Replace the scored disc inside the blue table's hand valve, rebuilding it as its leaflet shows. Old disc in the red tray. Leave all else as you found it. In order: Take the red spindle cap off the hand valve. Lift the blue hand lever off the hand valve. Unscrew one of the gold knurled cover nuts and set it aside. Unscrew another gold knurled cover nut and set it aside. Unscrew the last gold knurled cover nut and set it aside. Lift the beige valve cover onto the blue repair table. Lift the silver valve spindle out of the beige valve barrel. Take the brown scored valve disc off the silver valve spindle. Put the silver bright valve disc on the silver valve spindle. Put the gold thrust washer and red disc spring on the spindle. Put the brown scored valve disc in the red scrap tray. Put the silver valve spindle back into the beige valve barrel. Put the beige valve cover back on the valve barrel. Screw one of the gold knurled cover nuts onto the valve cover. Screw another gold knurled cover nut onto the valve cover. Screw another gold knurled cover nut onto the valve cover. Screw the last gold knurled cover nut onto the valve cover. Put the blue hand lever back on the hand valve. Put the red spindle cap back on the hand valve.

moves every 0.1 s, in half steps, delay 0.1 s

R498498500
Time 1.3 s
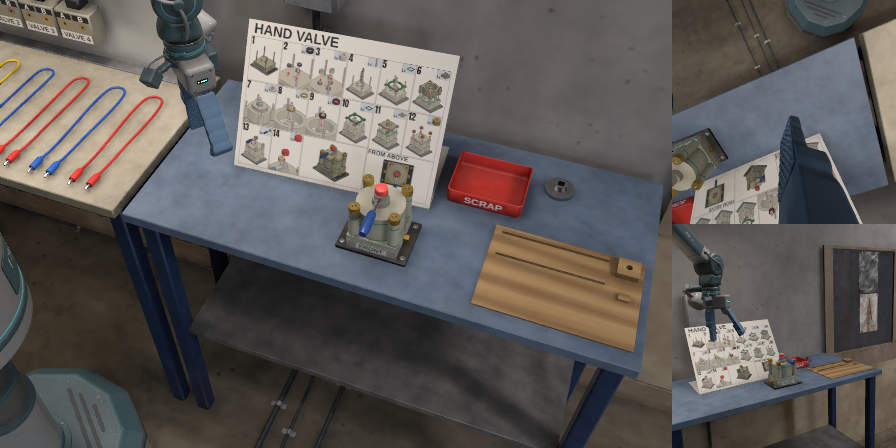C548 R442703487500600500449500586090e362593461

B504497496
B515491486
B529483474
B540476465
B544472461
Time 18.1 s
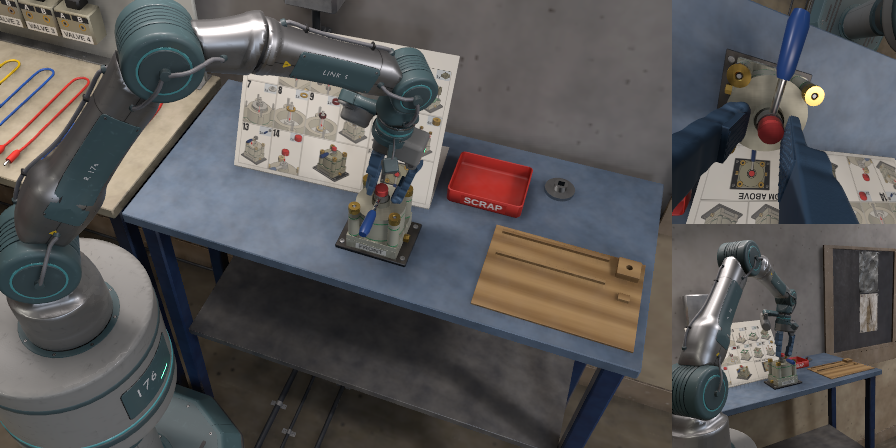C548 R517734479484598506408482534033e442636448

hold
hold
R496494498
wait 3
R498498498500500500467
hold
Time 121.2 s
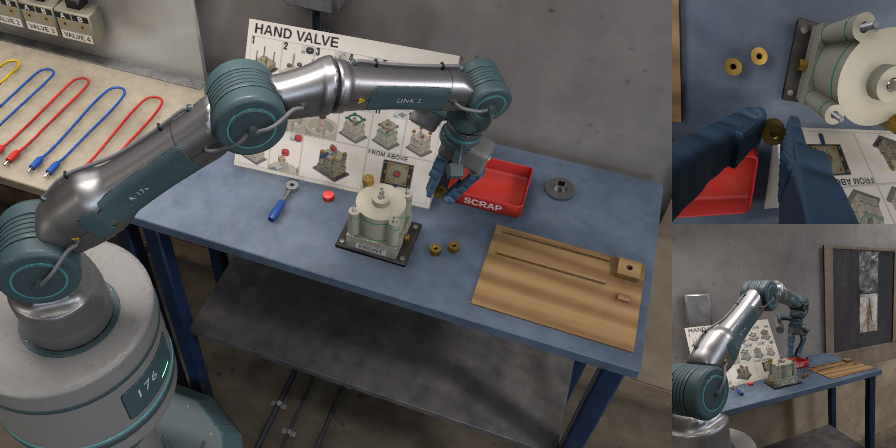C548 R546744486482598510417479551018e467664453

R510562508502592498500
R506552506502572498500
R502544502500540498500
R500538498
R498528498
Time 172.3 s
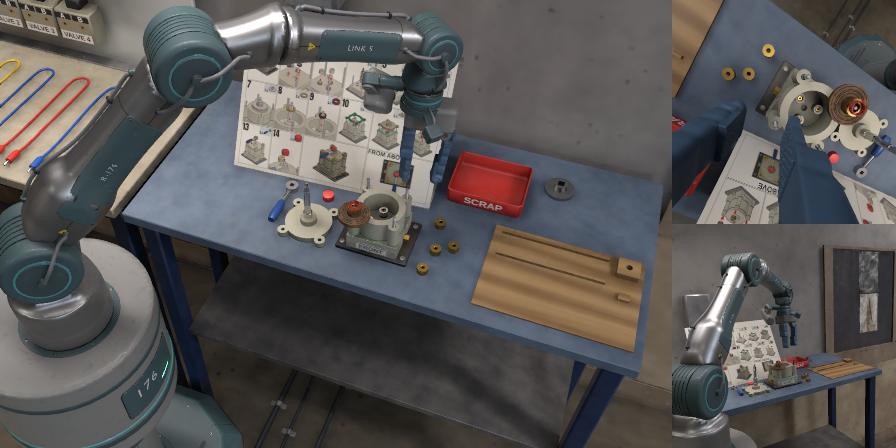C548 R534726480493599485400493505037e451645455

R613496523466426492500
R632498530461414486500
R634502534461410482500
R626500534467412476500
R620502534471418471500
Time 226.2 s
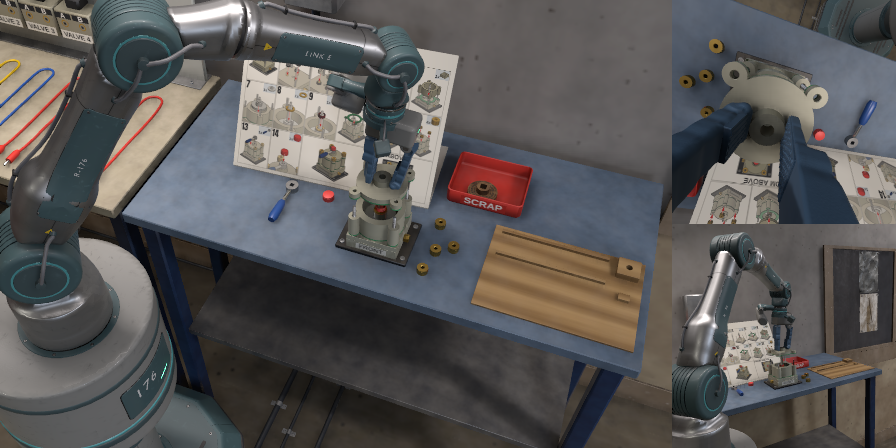C548 R517727480492600503406491534031e436632448

R498520498
R498514498
R496512498
R498512498
R498508500
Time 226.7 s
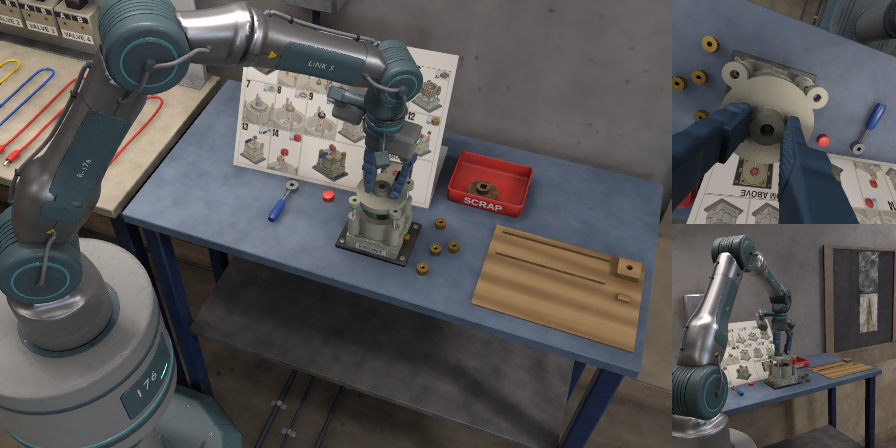C548 R517733480492600503407491534031e438633448

hold
hold
hold
R498508498
R498520498
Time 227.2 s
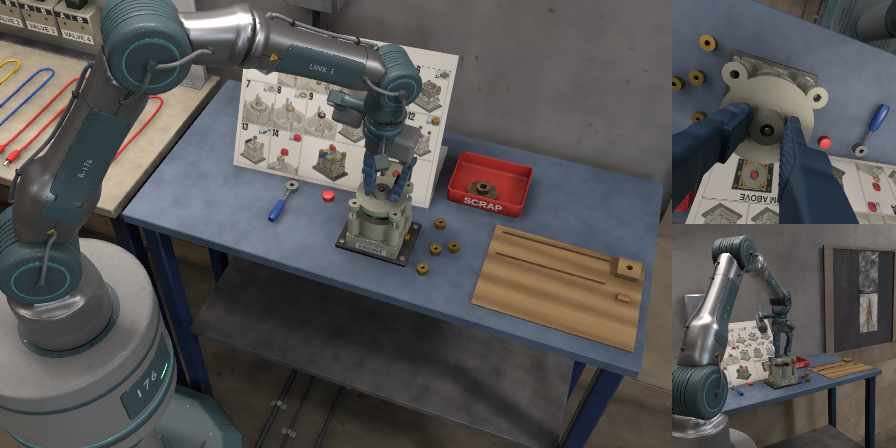C548 R517735480492600503406491534031e438634448

R498524498
R498516498
hold
hold
R498496500
hold
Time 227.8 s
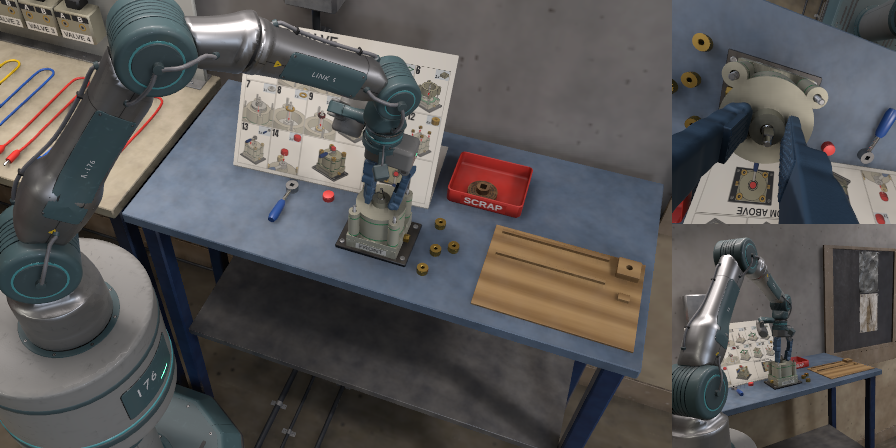C548 R517740480492600503406491534031e440635449

R498498500500502500510
R498498500500502500509
hold
R498498498
R498494498
R496482498
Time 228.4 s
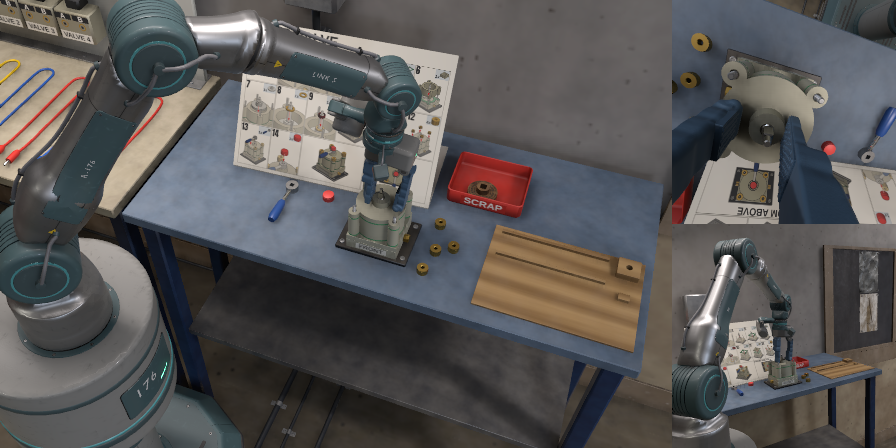C548 R517740480491600503407491535040e440635449

R494464500
R494446500
R500436498500502500500
R525448489502518502500
R555470481502536504500
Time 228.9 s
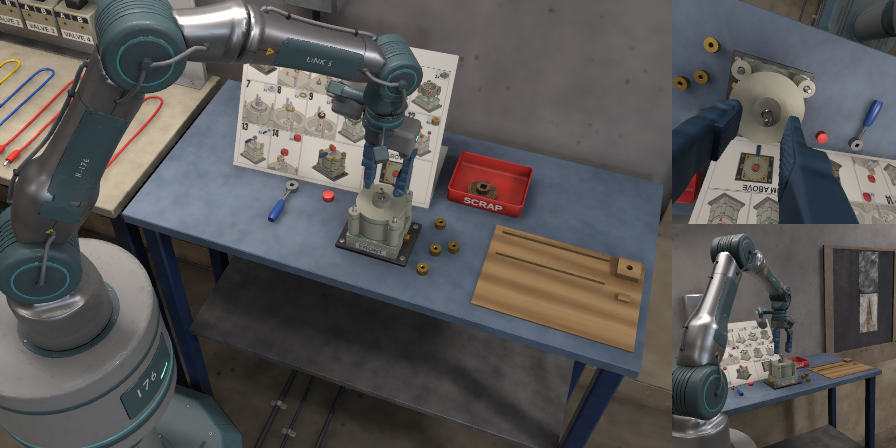C548 R517729480492600503407491537040e437633448

R581504474502548506500
R589528472504552508500
R581554474504554506500
R567572477504554504500
R549588486506554502500
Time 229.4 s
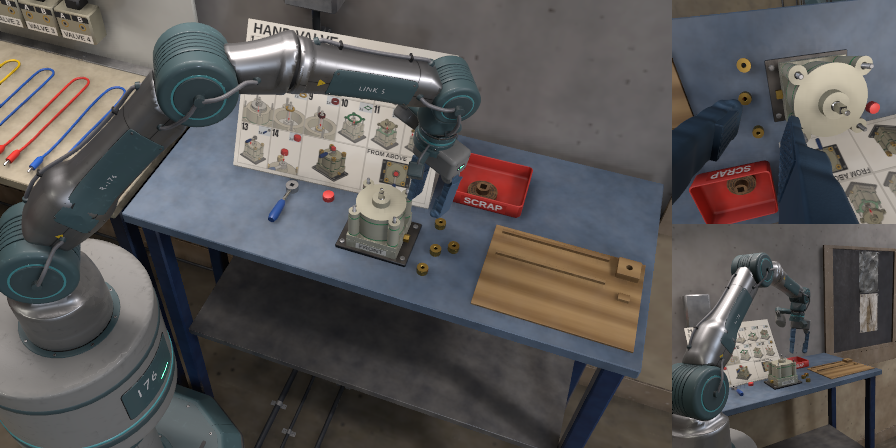C548 R538735474489599511433485572040e453645446

R535594488506554502500
R520590495506548502500
R510574498506540500500
R502544500504524498500
hold
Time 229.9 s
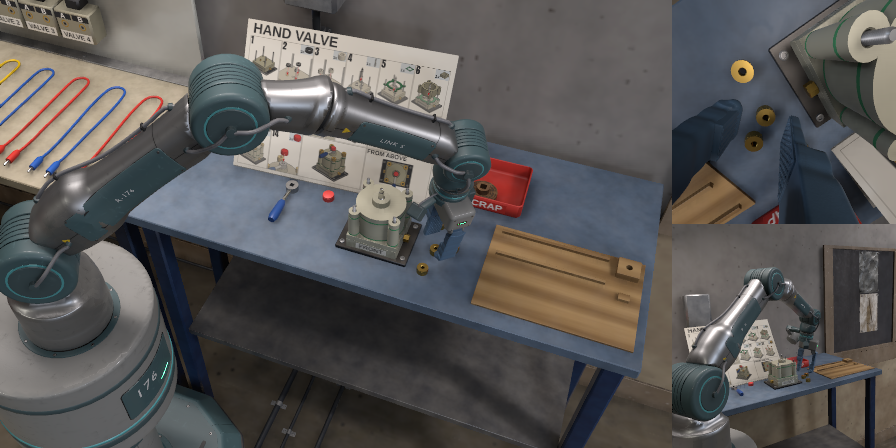C548 R545757472493598520469479593040e463655444

hold
hold
R498514498500500500488
R500530498
R500534498
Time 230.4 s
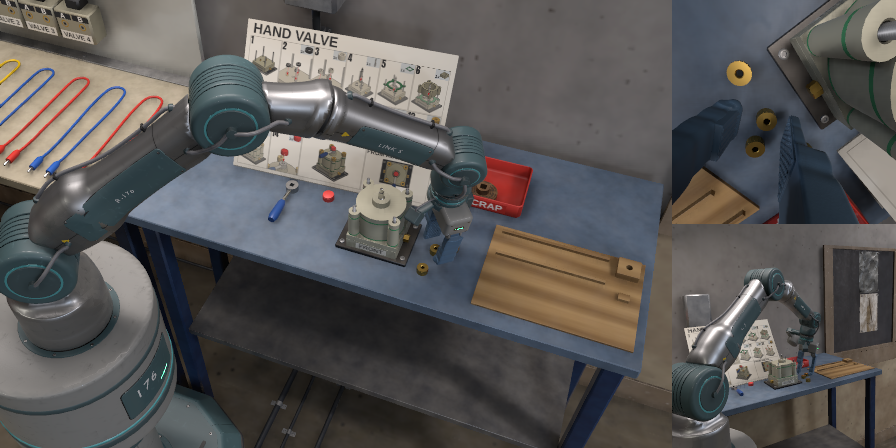C548 R545760472494598520470479593040e463656443

R500524498
R498510496
R498502494
R498500494
hold
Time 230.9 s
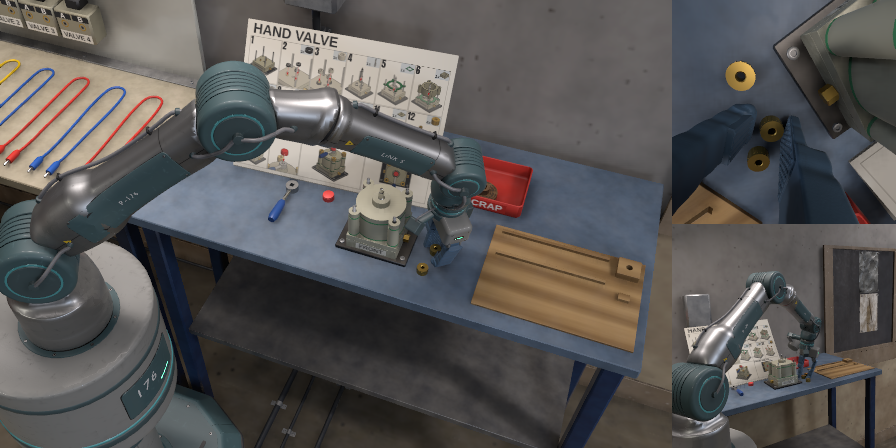C548 R546764472494598520470479593027e465658444

hold
R498500498500500500473
hold
hold
R496498498
hold
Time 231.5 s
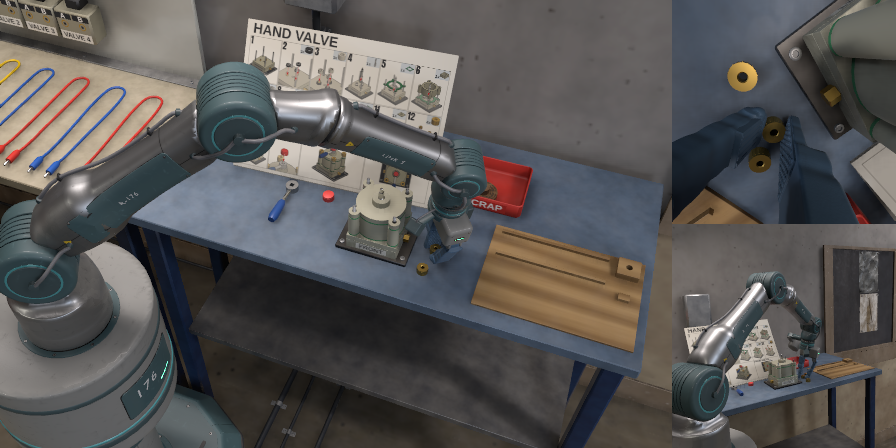C548 R546764472494598520470479593018e465659443

hold
R498490498
R498476498
R494458498500480500500
R490442496500444500500
R484430495500414500500
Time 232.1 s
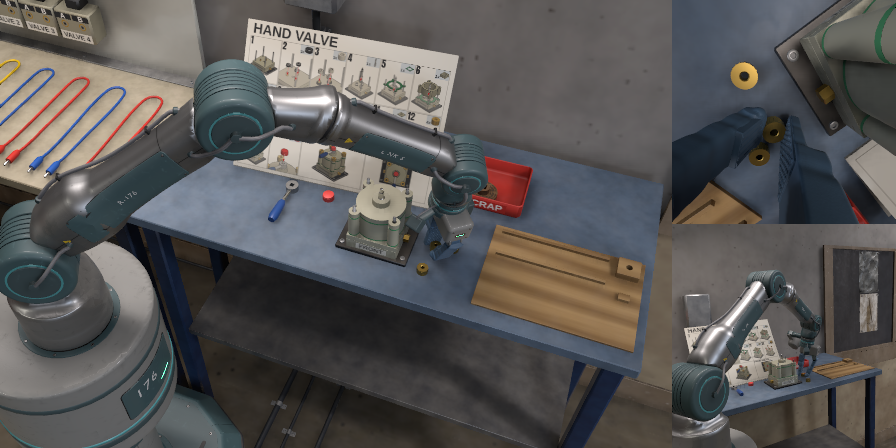C548 R545760471493598520465479591018e464657443

R478424495500400500500
R470422493500394500500
R462426494498392502500
R456432492498392502500
R450436494498392502500
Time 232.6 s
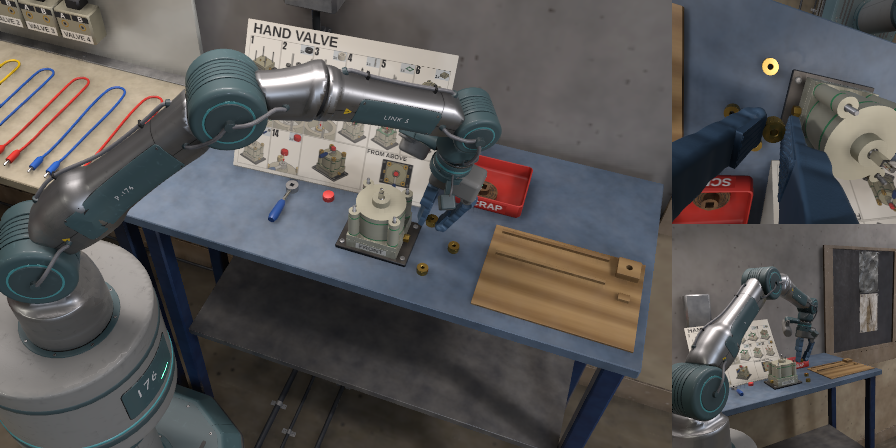C548 R540742470481598507407480531018e461654446

R442444495500392500500
R436454495500392500500
R432464497498392500500
R432472499498392500500
R432480501498392502500
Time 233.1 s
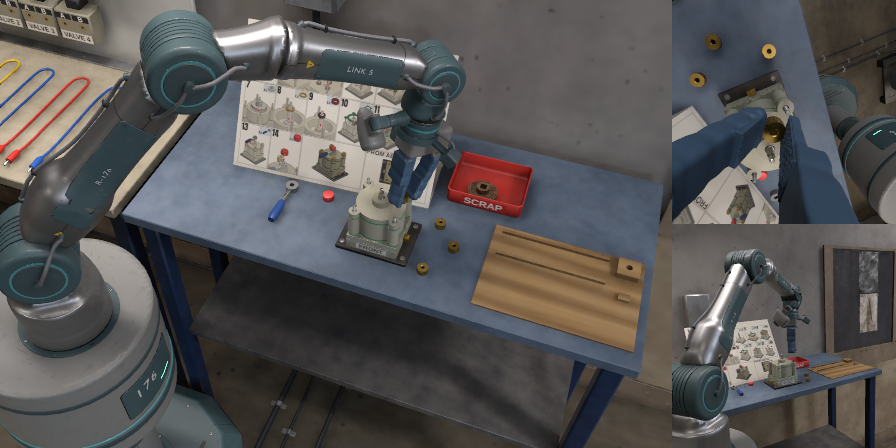C548 R525729469484598488423480440018e447640449

R432486503500392502500
R440496505500400500500
R452508504500412500500
R470512503500438500500
R486506501500470500500
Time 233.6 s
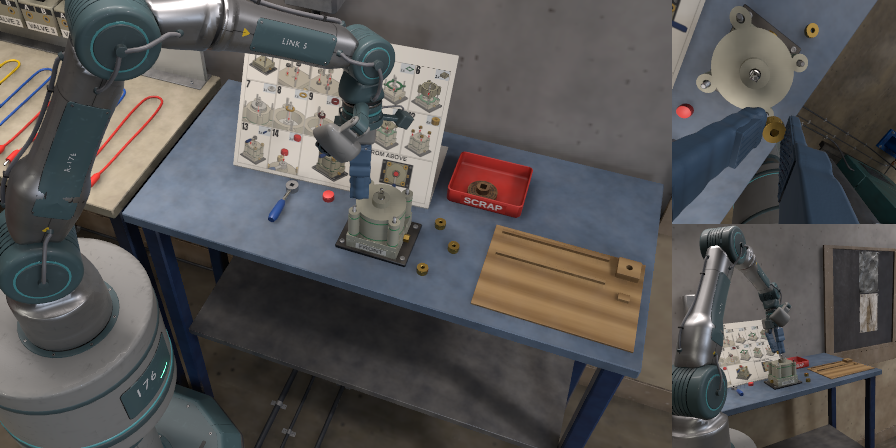C548 R510728470501598479502479402018e428628449

R496500500
hold
hold
R498514496
R502532496
